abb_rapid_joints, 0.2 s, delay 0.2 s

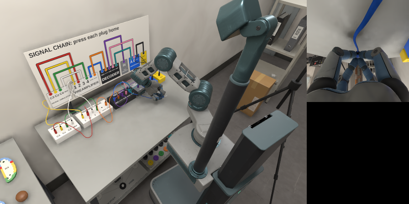R joints 19 -57 47 99 49 58 61, 522 -28 54, -16 -63 -76, 53 -71 47, 7, tips 0 -17 155, 17 0 156, 0 9 152, -9 0 152. Torso joints 586. Base. Camera -282 600 965, 59 -41 -70, -53 -85 6
MoveAbsJ [19.5,-56.6,47.3,98.7,49.4,57.9,60.9], vmax, fine, tool0;
g_MoveTo 7.3;
Set_thumb [0.0,-17.4,155.3];
Set_index [16.6,0.0,155.7];
Set_middle [0.0,8.9,152.0];
Set_ring [-8.6,0.0,151.8];
Set_torso [585.6];
Set_base [0.0,0.0,0.0];

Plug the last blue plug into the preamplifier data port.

MoveAbsJ [21.3,-61.1,30.4,97.1,41.0,65.5,73.3], vmax, fine, tool0;
g_MoveTo 0.0;
Set_thumb [0.0,-5.0,149.7];
Set_index [-3.8,0.0,144.2];
Set_middle [0.0,-2.4,144.7];
Set_ring [2.6,0.0,145.3];
Set_base [0.1,0.0,0.0];
